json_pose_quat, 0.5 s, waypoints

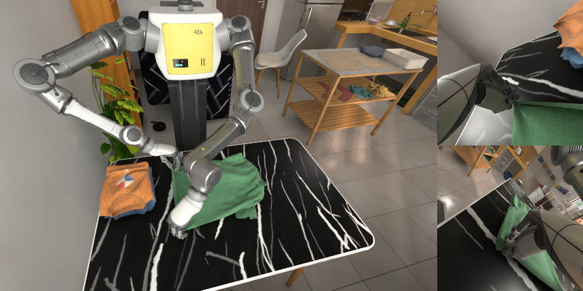R 458 -137 765, 18 14 -97, 1 99 14, 0, tips 17 43 135, 27 54 136, 7 52 136, -11 52 132. L 750 -138 765, 6 -7 -100, -61 79 -9, 0, tips 20 -55 130, 28 -57 137, 6 -45 131, -11 -51 132. Base. Camera 1094 -113 1461, -71 20 -67, 23 97 4
{"right": {"position": [0.458, -0.137, 0.765], "rotation": [0.089, 0.009, 0.993, 0.071], "gripper": 0.000, "thumb": [0.017, 0.043, 0.135], "index": [0.027, 0.054, 0.136], "middle": [0.007, 0.052, 0.136], "ring": [-0.011, 0.052, 0.132]}, "left": {"position": [0.750, -0.138, 0.765], "rotation": [0.018, -0.322, 0.946, -0.040], "gripper": 0.000, "thumb": [0.020, -0.055, 0.130], "index": [0.028, -0.057, 0.137], "middle": [0.006, -0.045, 0.131], "ring": [-0.011, -0.051, 0.132]}, "base": [0.000, 0.000, 0.000]}

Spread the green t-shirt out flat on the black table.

{"right": {"position": [0.459, -0.136, 0.765], "thumb": [0.024, 0.089, 0.107], "index": [0.017, 0.027, 0.121], "middle": [0.005, 0.038, 0.127], "ring": [-0.011, 0.051, 0.132]}, "left": {"position": [0.751, -0.138, 0.765], "rotation": [0.019, -0.322, 0.946, -0.040], "thumb": [0.023, -0.087, 0.110], "index": [0.017, -0.027, 0.120], "middle": [0.005, -0.038, 0.128], "ring": [-0.011, -0.052, 0.132]}}
